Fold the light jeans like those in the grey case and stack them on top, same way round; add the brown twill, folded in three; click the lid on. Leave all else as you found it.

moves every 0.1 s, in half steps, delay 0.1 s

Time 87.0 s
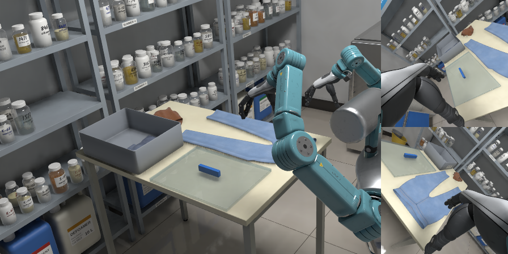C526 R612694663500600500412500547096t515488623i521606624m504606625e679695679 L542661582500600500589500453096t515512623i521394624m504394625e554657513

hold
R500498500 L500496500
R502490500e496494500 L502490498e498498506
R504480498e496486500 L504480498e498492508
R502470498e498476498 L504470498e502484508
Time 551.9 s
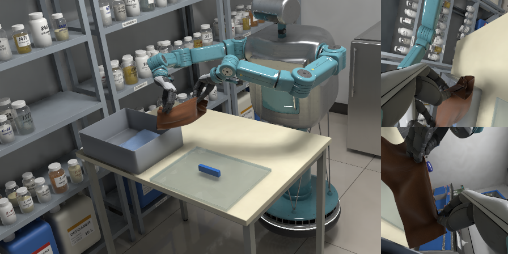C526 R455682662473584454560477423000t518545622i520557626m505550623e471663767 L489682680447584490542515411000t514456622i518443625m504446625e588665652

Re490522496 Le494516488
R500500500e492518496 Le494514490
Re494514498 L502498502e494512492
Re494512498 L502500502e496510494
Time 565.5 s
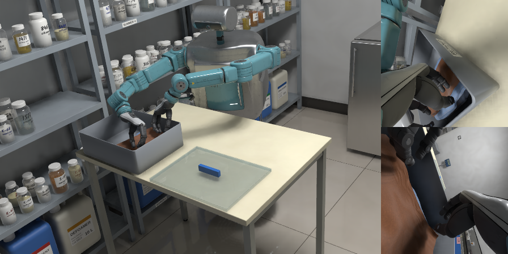C526 R421714657490585448582478448022t515528624i521565625m504565625e415685762 L445715687488585448582479447022t515472625i521435625m504434625e538668715

R488460510 L494460502506504506500
R484458512e490474510 L494456504506506506500
R484458514 L496456504506506506500
R484464514 L500462500504504506500
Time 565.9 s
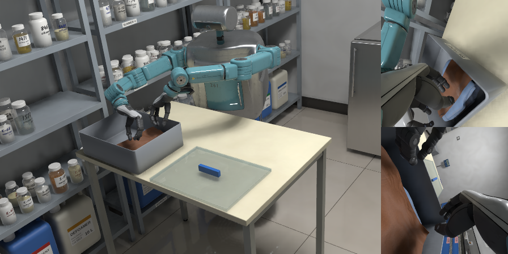C526 R418706660490585448582477447022t515528624i521565625m504565625e413681764 L444706688483586452581485443022t515472625i521435625m504434625e538666715

R488472510 L500472498504504506500e506482500
R490482508 L500480498504504506500e506488498
R494486506 L500488498504502504500
L502496500
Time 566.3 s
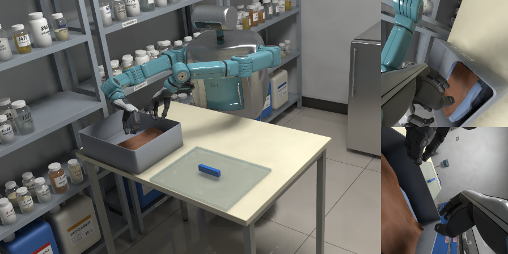C526 R415701662490585448582477447022t515528624i521565625m504565625e411677765 L444701688478587456580490440022t515472625i521435625m504434625e539663715

R498498500
hold
hold
hold
R502500500500502500500 L504498498
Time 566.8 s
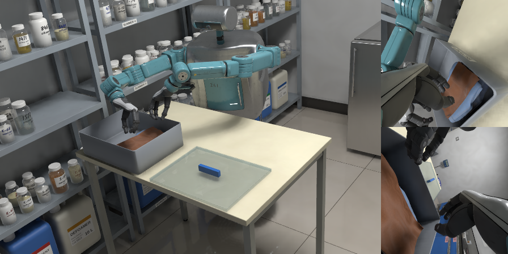C526 R415700662490585448582477448022t515528624i521565625m504565625e411677765 L444701688477587456580491440022t515472625i521435625m504434625e539663715

R504498500500504500500i500501500m500501500 L512496498502500500500
R506494502502510500500 L522492500504500500500
R510490502504514498500t500499500m500502500 L534488500506498500500
R516486502506518496500i500501500 L548482498510496500500
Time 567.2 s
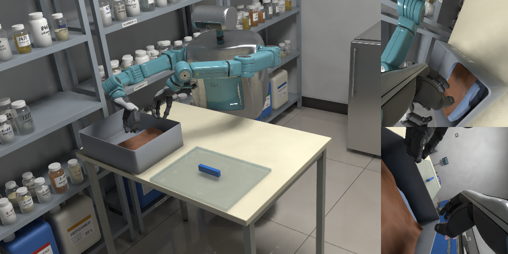C526 R416699662487586450578478442023t515528624i521566625m504566625e409676767 L449699688478588458580492441022t515472625i521435625m504434625e544663712

R520484500508524496500t500498500i500501500 L558480498512496500500
R520482502508526496500i500501500 L562482498512496500500e562490474
R518484502508526496500t500498500i500502500m500501500 L564486498512496500500e566488478
R518488502508526494500i500501500 L564490498514494500500
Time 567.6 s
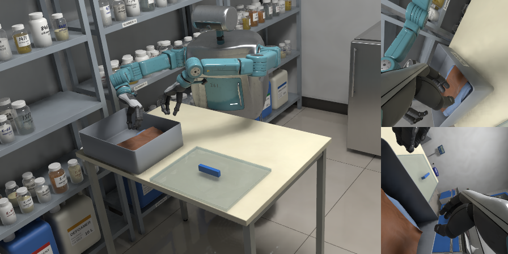C526 R420696663482588456568479430026t515526624i521567625m504567625e408674768 L460696688478591464582497442022t515472625i521435625m504434625e554661708

R520492500508526494500i500501500m500502500 L566494496514494500500
R520498500508526494500i500501500 L566500496514492500500
R520498500506526494500t501499500e504476498 L564502498514492500500
R520500500506524494500i500501500 L564500498514492500500
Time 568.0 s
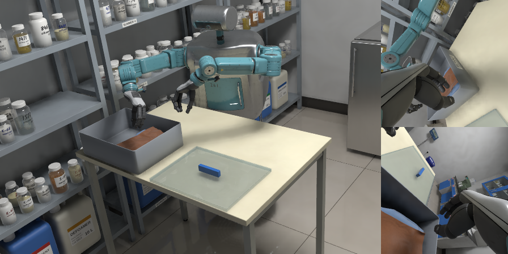C526 R423695663478591466552481417028t515525624i521569625m504569625e409670768 L473695688479594472585503447022t515472625i521435625m504434625e568661705

R520498500508524494500t500498500i500501500m500501500 L564500498514490500500
R520500498508526494500 L566504498516490500500
R522500498506526494500i500501500 L566506498516490500500e564508500
R520498498506526494500t500499500 L566506498514488500500e566504504
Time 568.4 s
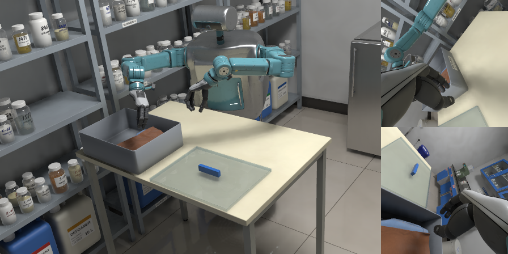C526 R428695664476594474535484408031t515524624i521570625m504570625e411665766 L487695688480596481588509453022t515472625i521435625m504434625e582664703

R520498498506526494500t500499500i500501500m500501500 L564504498514486502500e564506506
R520500498506526492500 L564506496516486502500e568514511
R522500498506524492500t500499500i500501500 L566508494516488504500e566516512
R520498498504524492500 L566508494514488504500
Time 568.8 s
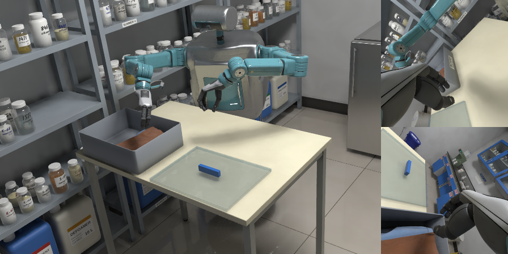C526 R432695664477596483517487402032t515523624i521571625m504571625e415663763 L501697688480597489592515464022t515472625i521435625m504434625e596665705

R520500498504526494500t500499500i500501500m501501500 L566510494514486504500
R520500498504526492500 L564514492514484506500
R520500498504524492500t500499500i500501500m500501500 L564516490514484508500
R520500500504524492500m500501500 L562520490514484508500
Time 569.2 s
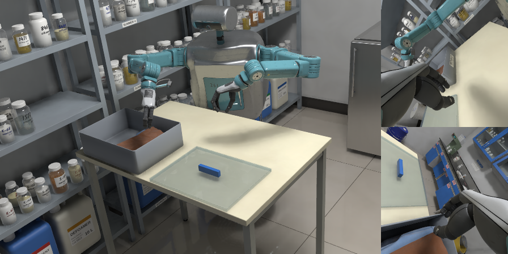C526 R437695664481598491496490401034t515522624i521572626m504572625e420661759 L517699687476597497595523477022t515472625i521435625m504434625e613671710

R520500502504524492500t500499500i500501500 L560524490512484508500
R520500502502526492500m500501500 L550522490510484506500
R520502502502526492500t500499500 L540518492508488506500e540506526
R518502502502524492500 L526512496506492504500e526502518
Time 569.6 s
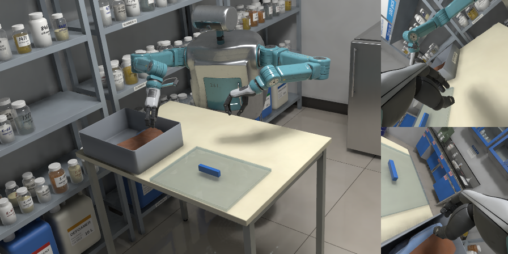C526 R441695664485599495479492403036t515522624i521572626m504573625e423660757 L526703686471596501595529489022t515472625i521435625m504434625e622675715

R518504502502524492500t500499500i500501500m500501500 L516506496504496502500
R518506502502524492500 L508504498502498500500
R520508502502524492500t501499500
R520506504500524492500 L500500500
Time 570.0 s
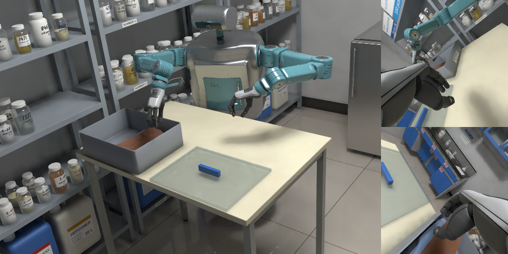C526 R445696665490600499461495408037t515521624i521573626m504573625e428659754 L529705685469595503595531492022t515472625i521435625m504434625e626675718

R520506504500524492500t500499500i500501500e520492490
R518508504500524492500t500499500
R518508504500524492500
R516508504500522494500
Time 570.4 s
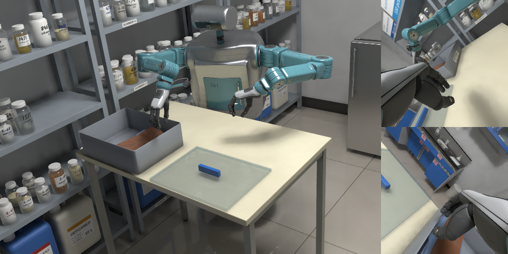C526 R449697666496600500445498416039t515520624i522574626m504574625e432658752 L529705685469595502595531492022t515472625i521435625m504434625e626675718

R514506502500516494500m500501500
R510504502500510496500
R504502502500506498500
hold
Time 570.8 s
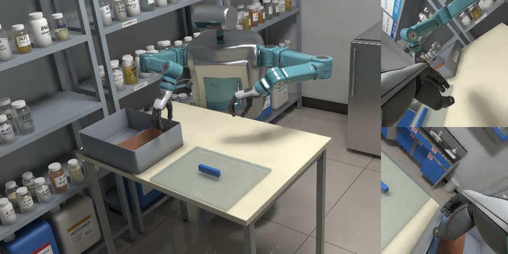C526 R452699666500600500436500423039t515520624i522574626m504574625e435659751 L529705685469595502595531492022t515472625i521435625m504434625e626675718

hold
B500501500
B503507500
B507518500
B511530499
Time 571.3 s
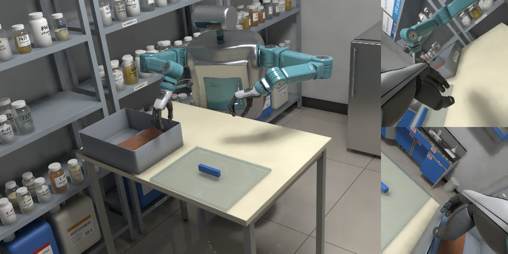C526 R452698666500600500436500423039t515520624i522574626m504575625e436659750 L530705685470595502595530492022t515472625i521435625m504434625e626675717

B515540499
B519549500
B521555500
B522557499
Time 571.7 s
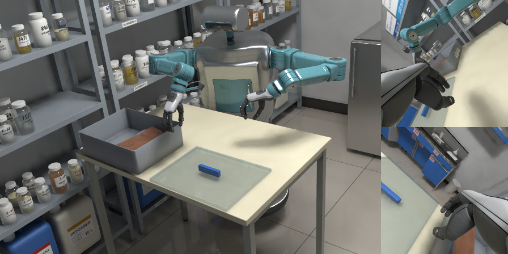C526 R466699655500600500436500423039t515520624i522574626m504575625e449659739 L543705673470595502595530492022t515472625i521435625m504434625e640675706

B522556499
B521553499
B519548499
B515539500
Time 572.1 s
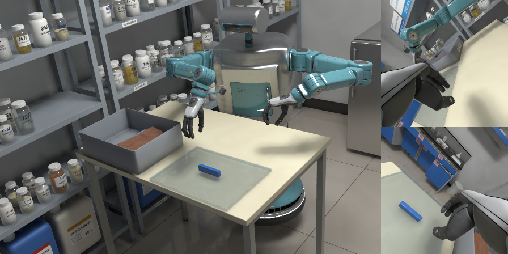C526 R488699635500600500436500423039t515520624i522574626m504575625e473659718 L566705653469595503595531492022t515472625i521435625m504434625e664675684

B511529500
B506517500
hold
hold
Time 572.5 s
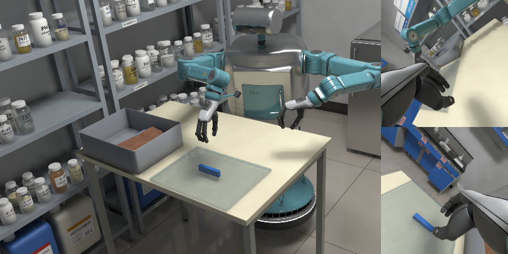C526 R497699627500600501436500423039t515520624i522574626m504575625e480659712 L575705646469595503595531492022t515472625i521435625m504434625e671675678

hold
hold
hold
hold
